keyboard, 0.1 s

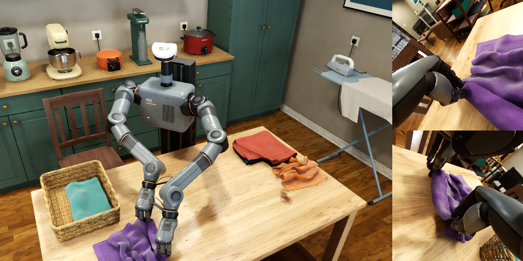R -177 1085 1010, -2 100 -5, -30 -5 -95, 1, tips 16 35 124, 24 53 125, 6 52 126, -13 48 121. L -97 1087 850, 0 100 -5, 17 5 98, 1, tips 17 -35 124, 24 -52 125, 6 -53 125, -13 -49 121. Base. Camera 1915, 2 53 85, 100 -3 0

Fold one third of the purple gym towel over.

R> r10 w2 x1 L> d2 r10 w2 x1
